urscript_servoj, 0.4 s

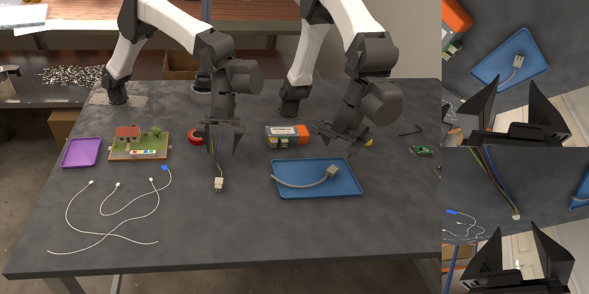R joints 57 38 65 57 116 52, 363 90 879, 54 2 -84, -2 100 1, 60. L joints -15 7 101 67 83 -53, 344 387 899, 11 -10 -99, 63 78 -1, 60. Camera 919 124 1395, -74 -5 -67, -9 100 3
servoj([0.9997, 0.6618, 1.1378, 0.9929, 2.0298, 0.9046]) # right
rq_move(51) # right
servoj([-0.2545, 0.1198, 1.7662, 1.1752, 1.4435, -0.9245]) # left
rq_move(51) # left

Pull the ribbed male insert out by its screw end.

halt
